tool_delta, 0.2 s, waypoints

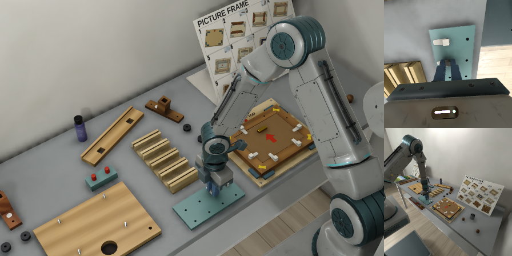R 60 1197 876, 0 100 0, 59 0 -80, 12. Base. Camera 1224, 0 73 68, 100 0 0

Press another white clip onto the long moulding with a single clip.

R501500495500500500489 B500500500
